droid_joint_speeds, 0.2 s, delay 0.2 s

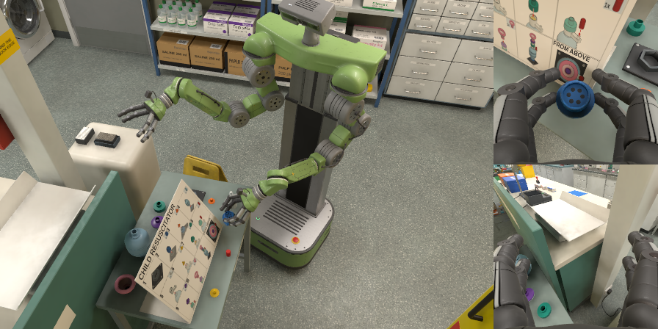R joints 34 -22 81 80 43 -79 98, 587 -442 368, 93 -24 -28, -25 -97 0, 126, tips 18 -74 147, 18 74 147, -18 74 147, -18 -74 147. L joints -15 -37 74 71 40 -68 83, 560 -9 106, 64 -49 -59, -61 -79 0, 39, tips 18 27 146, 18 -27 147, -18 -32 148, -18 32 148. Torso joints 621. Base. Camera 1248 571 1392, -55 -39 -74, -58 81 0

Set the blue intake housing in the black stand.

[0.00, 0.00, 0.00, 0.00, 0.00, 0.00, 0.00, 0.00, 0.000, 0.000, 0.000, 0.000, 0.000, 0.000, 0.000, 0.000, 0.000, 0.000, 0.000, 0.000, -0.45, 0.07, 0.21, -0.05, -0.11, -0.22, 0.34, 0.69, 0.000, 0.000, 0.000, 0.000, 0.000, 0.000, 0.000, 0.005, -0.003, 0.000, -0.006, -0.001, 0.000, 0.000, 0.000, 0.00]
